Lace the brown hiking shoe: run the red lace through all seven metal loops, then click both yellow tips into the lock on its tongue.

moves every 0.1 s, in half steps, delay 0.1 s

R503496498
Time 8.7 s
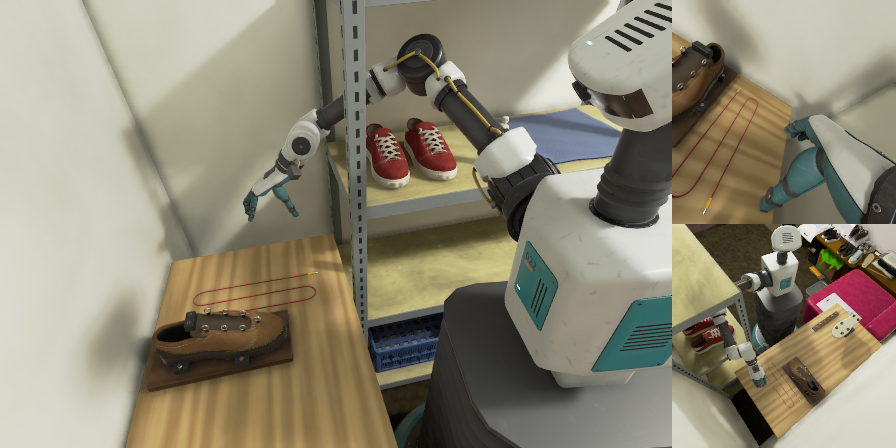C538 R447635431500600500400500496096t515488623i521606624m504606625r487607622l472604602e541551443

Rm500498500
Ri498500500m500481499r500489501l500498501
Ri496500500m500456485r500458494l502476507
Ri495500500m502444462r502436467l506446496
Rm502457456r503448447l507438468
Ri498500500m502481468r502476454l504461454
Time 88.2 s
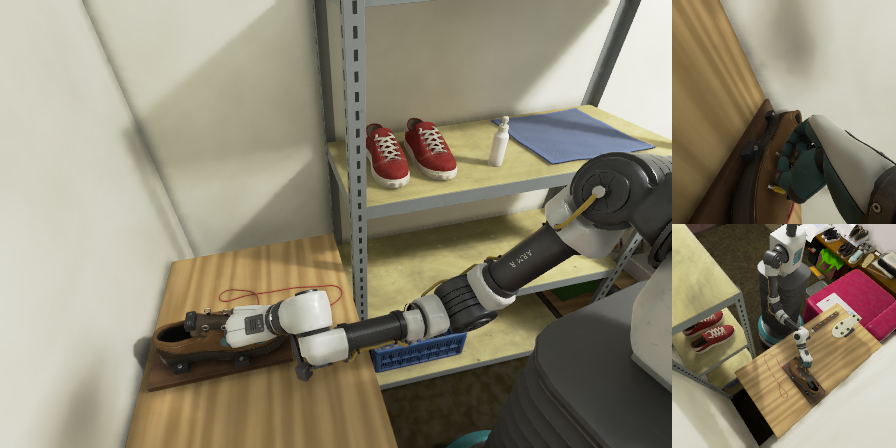C538 R435664358461582543409473468000t518537606i519553607m507544568r490541561l478540555e553642358

Rt500496500i500504499
hold
Rt500499500i499505500m500500502r500500502l500500502
Rm500499503
Rt500501501m500500505
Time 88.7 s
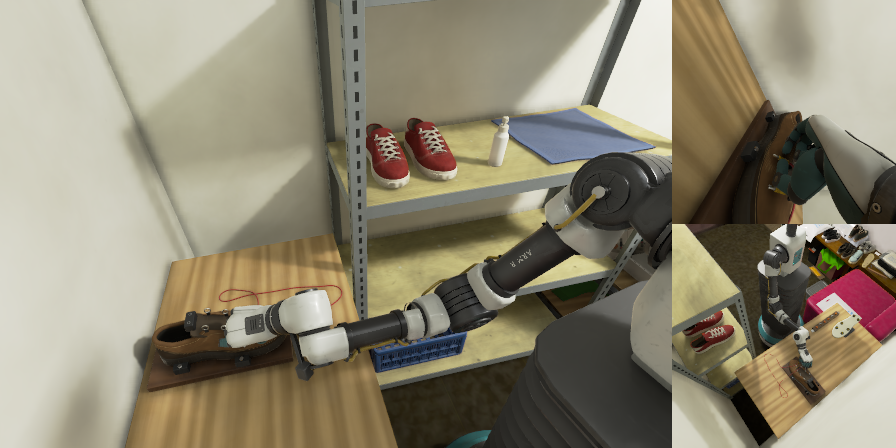C538 R435664357461582542409473468002t518533606i519557607m507544569r490541561l478540556e553642358

R502494499503500501500t500500501m500499503r500500502l500500502
R501490502505502501500m500500502
R501486506513504502500m500500502r500500502
R503484510517506502500r500500502l501499501
R502484508520504502500
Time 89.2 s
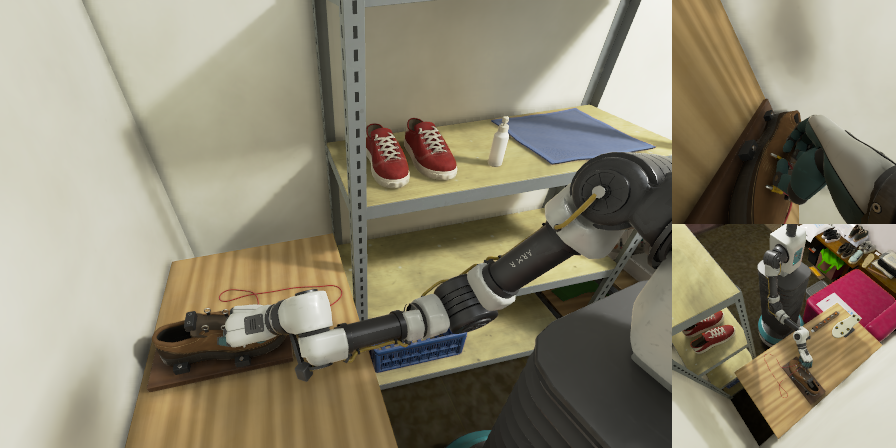C538 R435663358461580546409474468003t518534607i518560607m507543573r490541564l478540559e553642358

R501486506514504501500r500499501
R502490503507502500500
hold
hold
hold
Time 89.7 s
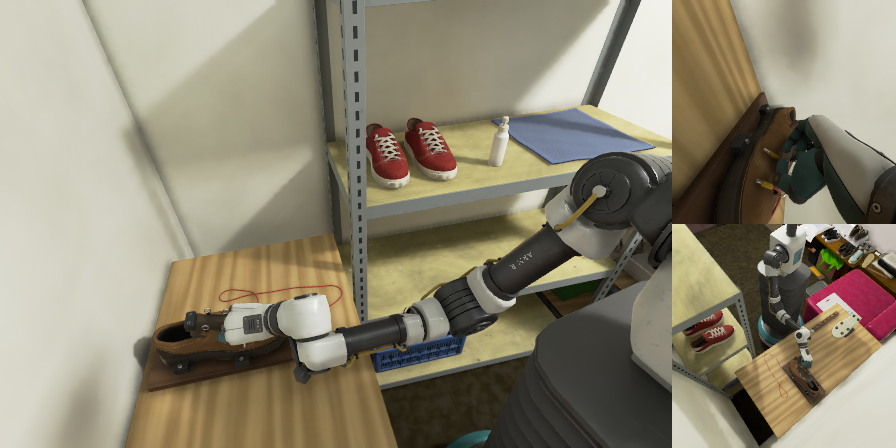C538 R435661360462575554408476468003t518534607i518560607m507543574r490540566l479539559e553642356

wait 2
R502500499497498499500
R501504502495498499500
R500506504492498498500
R500506504491498496500
R499504503
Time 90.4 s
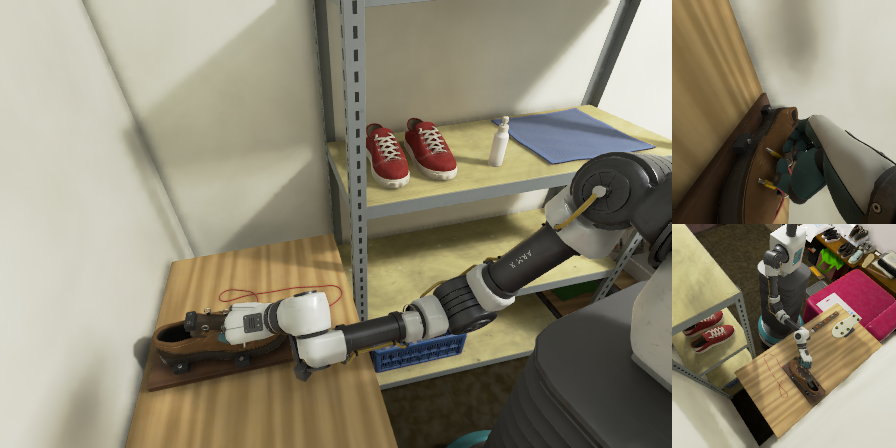C538 R435662361462577551408476468003t518534607i518560607m507543574r490540566l479539559e552641357

hold
Ri500500501
Rt500505500i500496501
hold
Ri501495500
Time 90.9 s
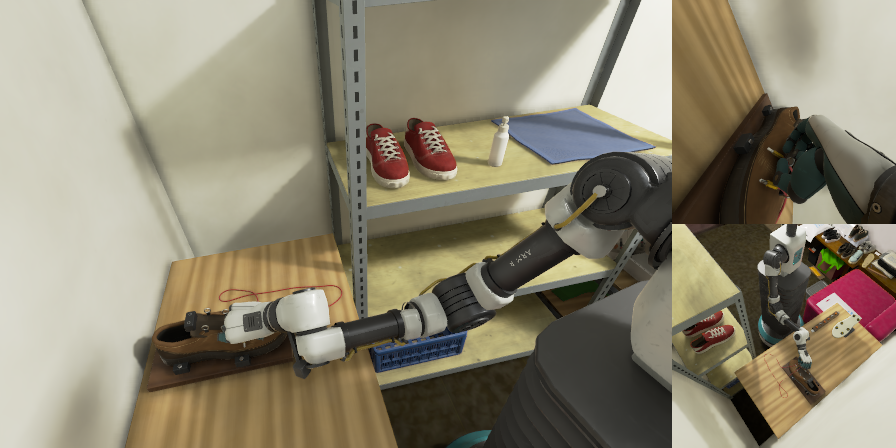C538 R435663361463579549408476468000t518536607i518558608m507543574r490540566l479539559e552641358

Ri501495500
Ri501495500
Rt500498498i500499499m500500499
Rt501504497i501495497m500500497r500500498l500500498
Rr500500497
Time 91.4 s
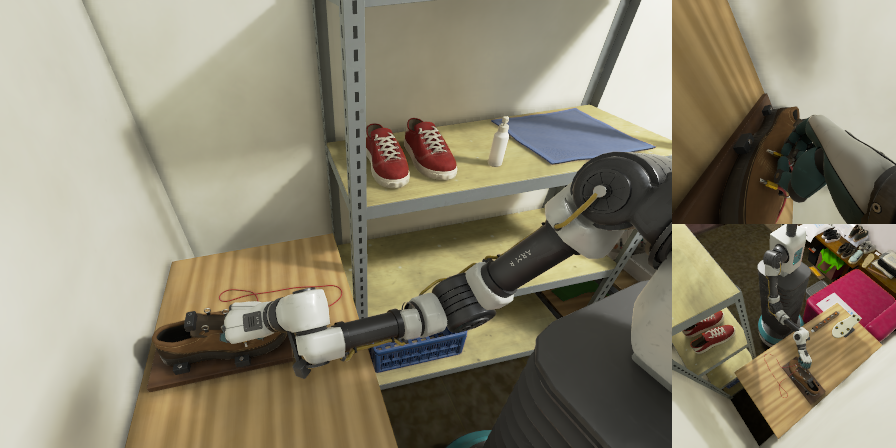C538 R435663361463579549408477468000t517537606i519554608m507543574r490540566l479539559e552641358

Rm500500497l501500497
Ri500496499m500500497r500500497
Rm500500497r500500497l501501498
Rm500500497l500500498
Rm500500497r500500497l500500498
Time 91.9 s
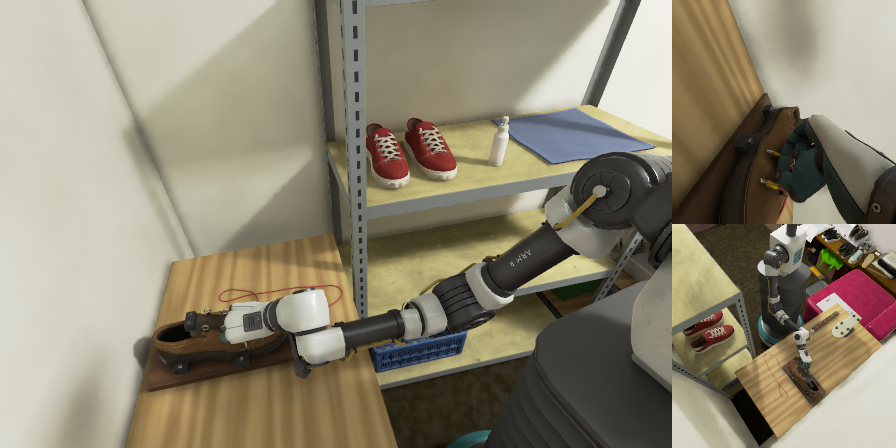C538 R435663361463579549408477468000t518538606i519552608m507543569r491540561l479540556e552641358

hold
R503494498m500500497r500501498l500501498
R503490494
R502482487
R501468478t500504498m500501499r499501499l500501499
R499464475
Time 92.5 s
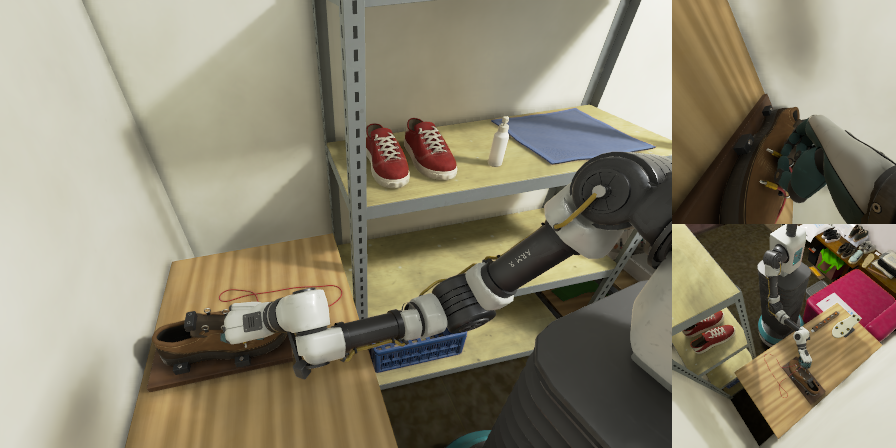C538 R435662360463579549408477468000t518538606i519552608m507543565r491541559l479540553e552641357

R500468477
R500480484
R502488492
hold
hold
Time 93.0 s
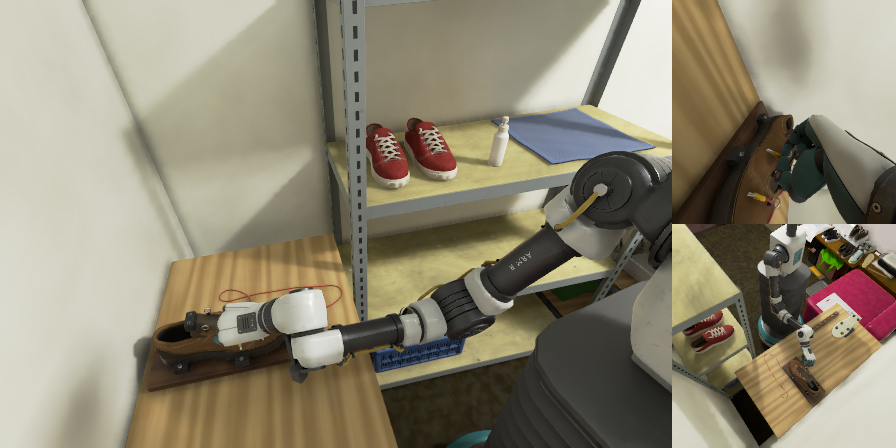C538 R434657356463579549408477468000t517538606i519552608m507544564r490541558l478541552e550641354

hold
hold
R505490493497498499500
R506482483495496499500
R510470466491494496500
R513460451487492494500
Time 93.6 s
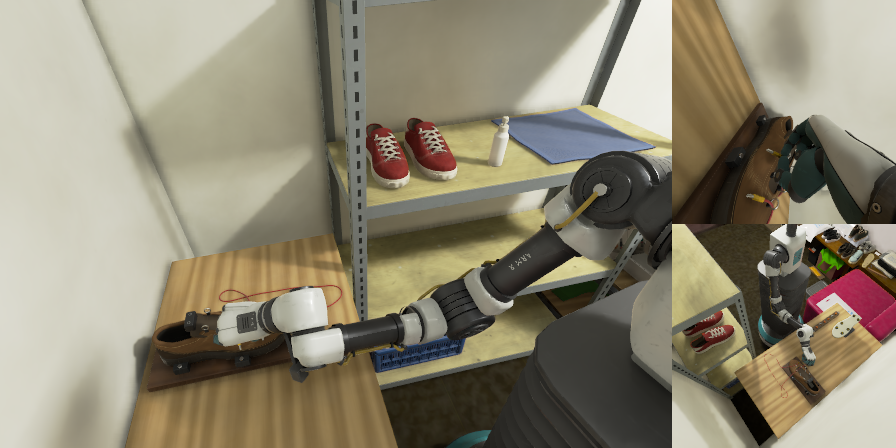C538 R435656354463580548408477467000t517538606i519552608m507544564r490541558l478541552e550641354

R516446433483490491500
R518438420480488489500
R521430409477486488500
R521426406474484487500
R522424403474484487500
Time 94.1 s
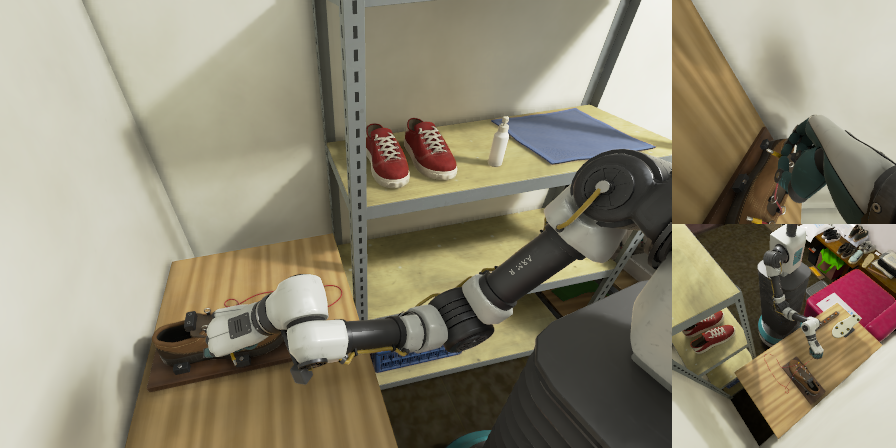C538 R438644337465588532410478463000t517538606i519552608m507544564r490541558l478541552e546639346

R522424403473484486500
R522426403473484486500
R521426406474484487500
R523426405474484487500
R522426403474484487500
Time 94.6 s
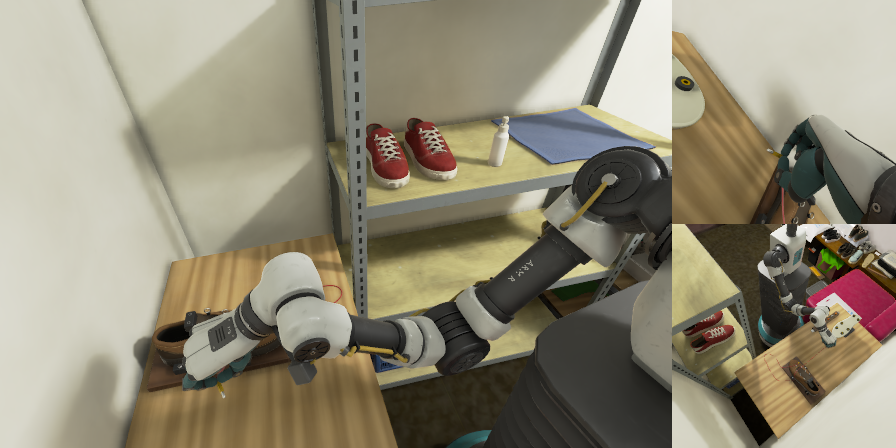C538 R443627313473596507413479455000t517538606i519552608m507544564r490541558l478541552e539633333

R522426403473486486500
R522426403475486485500
R522426403474484487500
R521426406474484487500
R521428406474484487500
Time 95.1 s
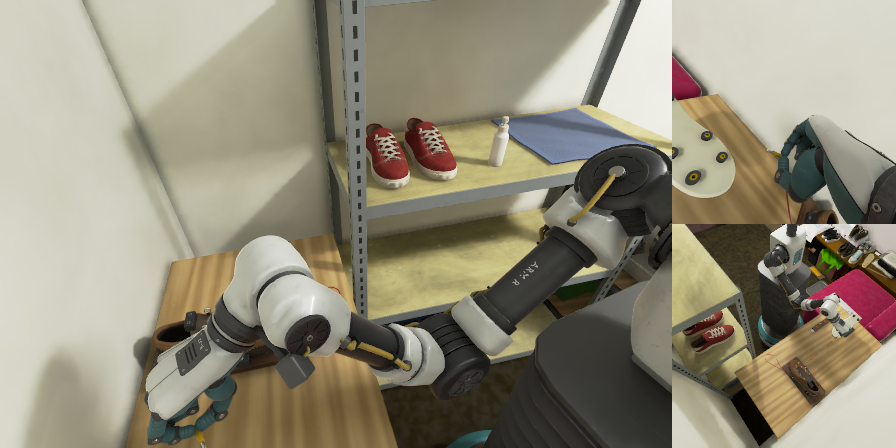C538 R448610289484597483417478449000t517538606i519552608m507544564r490541558l478541552e532622319

R522428408474484487500
R519436414478486490500
R518444427481488491500
R513460451484492493500
R507478477
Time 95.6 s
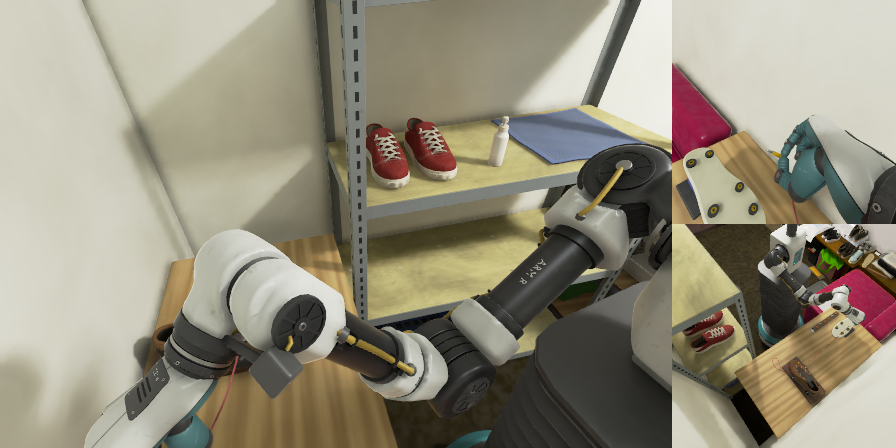C538 R453594267497593463421475443000t517538606i519552608m507544564r490541558l478541552e528611309

R499500514498502501500
R492518546502508503500
R484538579506512506500
R480548596510514508500
R477558611514516508500
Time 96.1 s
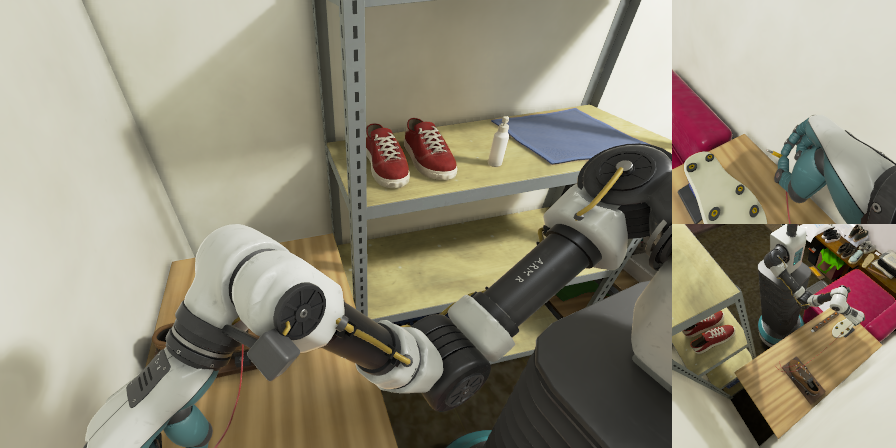C538 R452595272496592462420474446000t517538606i519552608m507544564r490541558l478541552e527614314

R476560616515518510500
R475562619515520510500
R476562621513520511500
R476562621515518510500
R477562618515518510500
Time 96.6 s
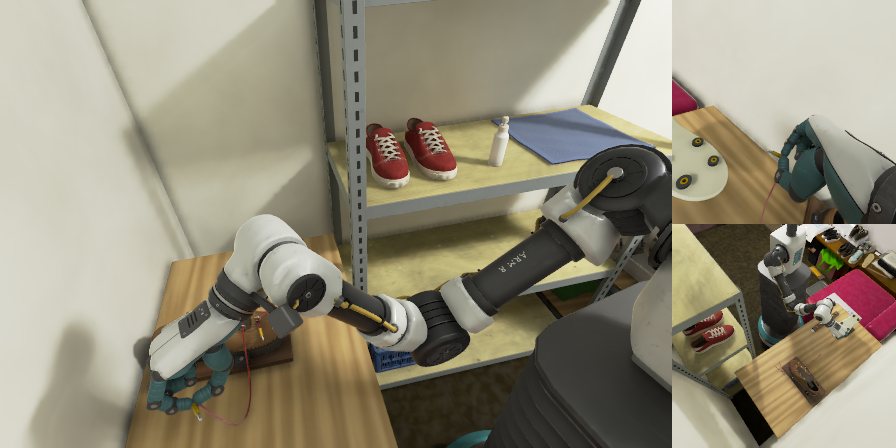C538 R445611301484595474414473456000t517538606i519552608m507544564r490541558l478541552e530625336

R475562619515518510500
R477562618513518511500
R475562619513518511500
R475564619513520511500
R475560619514520512500
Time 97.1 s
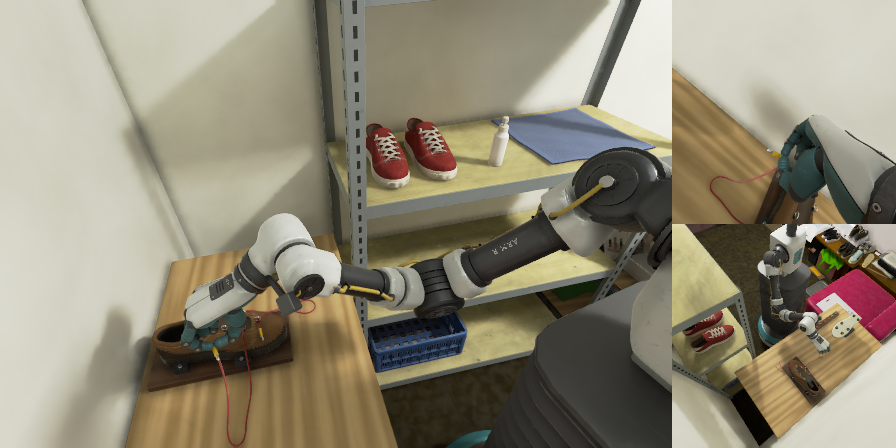C538 R438627331473596488411471466000t517538606i519552608m507544564r490541558l478541552e538630361

R476558616514518512500
R478554617514514515500
R479550614510512517500
R482546612506510522500
R484540607504506523500
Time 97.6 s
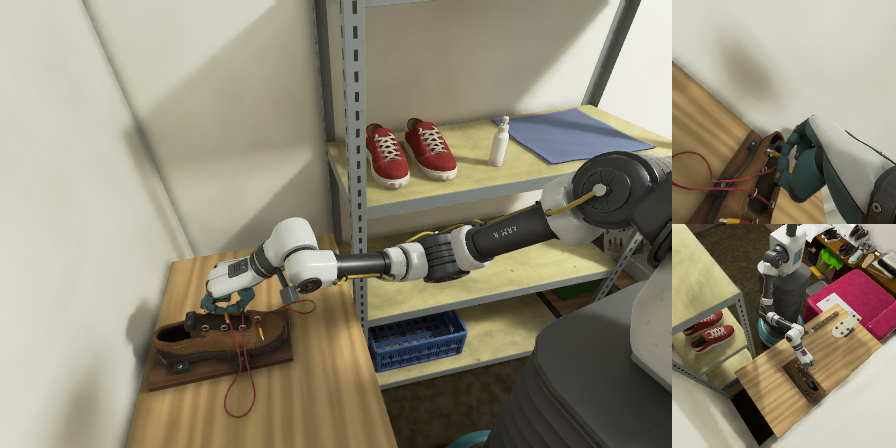C538 R431642361462592503410464475000t517538606i519552608m507544564r490541558l478541552e546629380

R486538594503504521500
R483536577502502520500
R481534551500500516500
R479530528502500511500
R480522502
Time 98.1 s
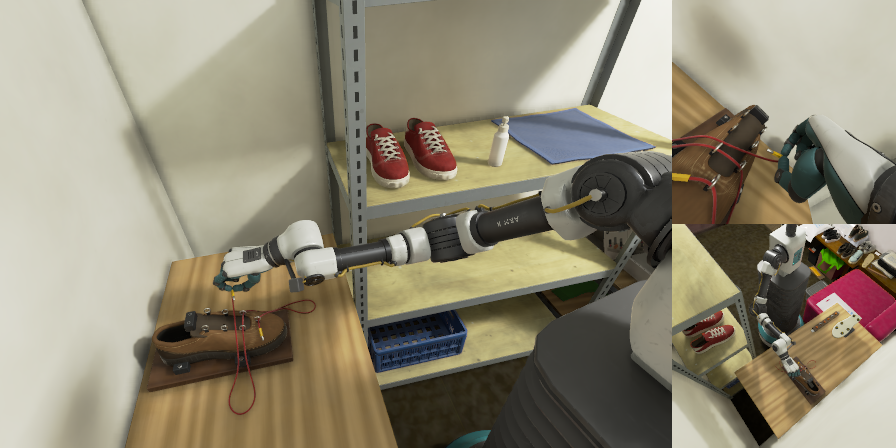C538 R426652383447585506417450476000t517538606i519552608m507544564r490541558l478541552e551626389

R483516487
R485508479
R490502478
R494498482
R500496488
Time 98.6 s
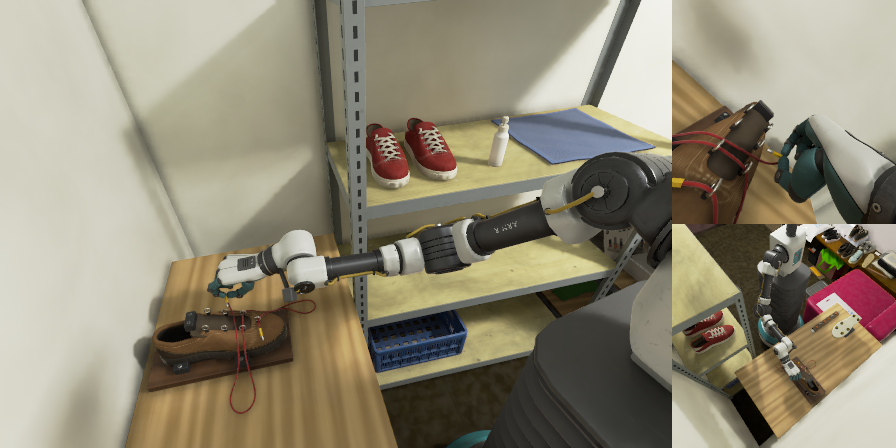C538 R421656381446584506418448476000t517538606i519552608m507544564r490541558l478541552e547628383

hold
hold
hold
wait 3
R502496499501498502500
R501496497503496501500
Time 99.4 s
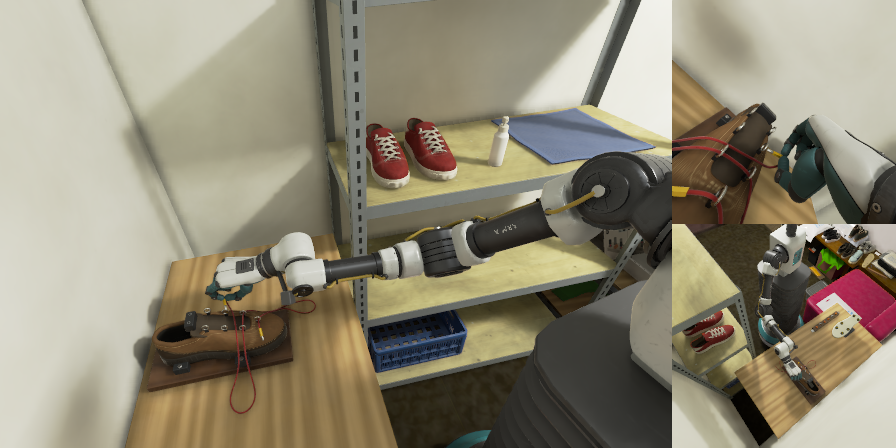C538 R421656380446584506418448476000t517538606i519552608m507544564r490541558l478541552e547629381

R501496495505494501500
R503496489505494501500
R506498483
R508498479
R510500478
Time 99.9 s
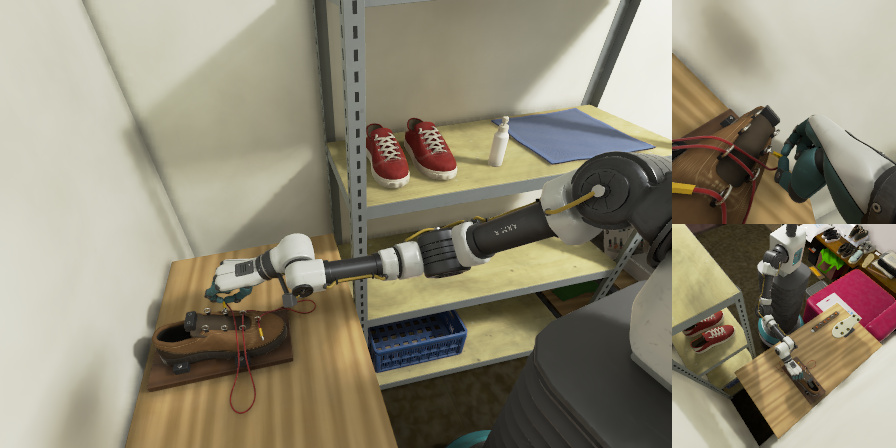C538 R421656377445583507419448471000t517538606i519552608m507544564r490541558l478541552e547629381

R510500478
R509500483500498500500
R506498487
hold
hold
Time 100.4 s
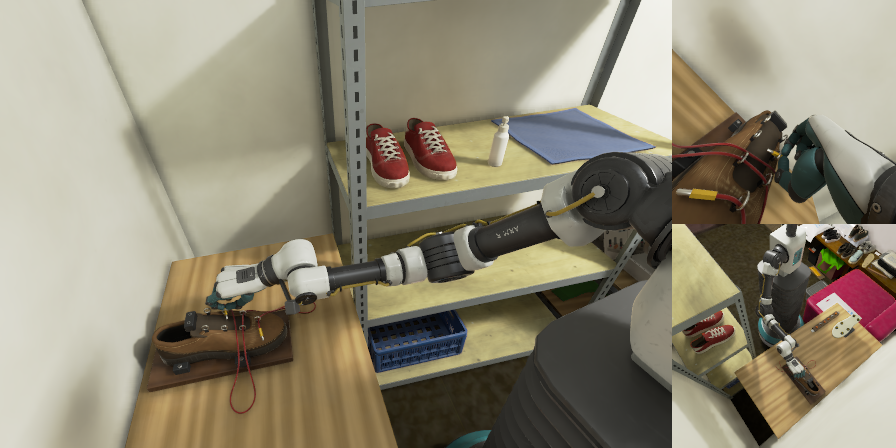C538 R422657374445583506419449471000t517538606i519552608m507544564r490541558l478541552e548631380

hold
Rr500501500
Rt500502499i500499499m500500502r500500501l501500501
Rt500499500i499504500m500497504r500498503l501499504
Rt500496500i499507500m499500506r500500505l501498506
Ri499507500m499500505r500499504
Rm500500503l500499504
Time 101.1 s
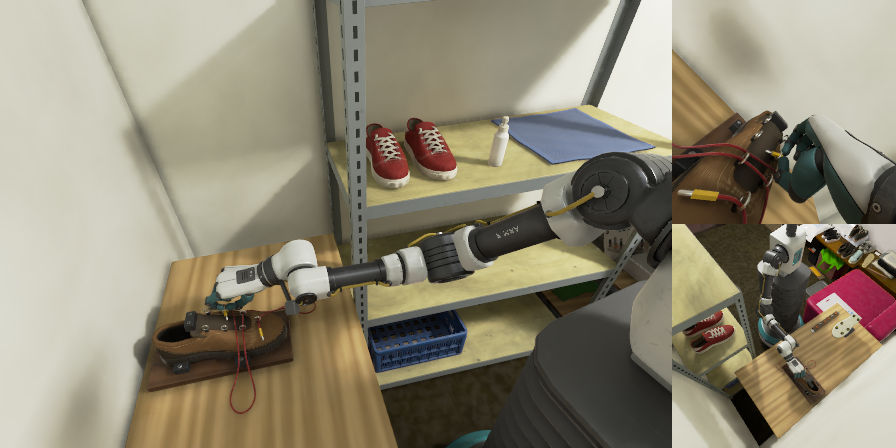C538 R422657373445583506419449471000t517537606i519556608m507542568r490540561l479540556e548631379

R503494498m500500502r500500502
R504488500m500500502r500500502
R503482501502502499500m500500502r500500502
R503478498510506497500m500500502r500500502
R503478494518512492500m500501502
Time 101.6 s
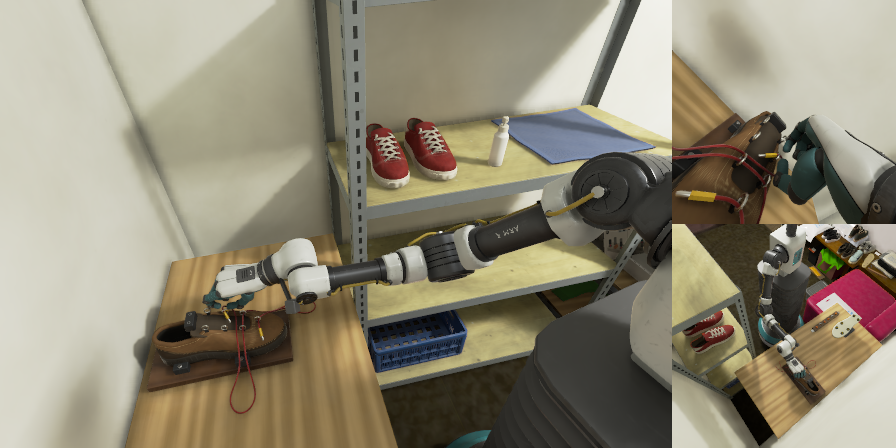C538 R422656374445583507419449471003t517534606i518561608m506543572r490540565l479539559e548630380

R505484488525518488500
R505488488528520484500
R505490488524518486500
R505492493519512489500
R504494495510508494500
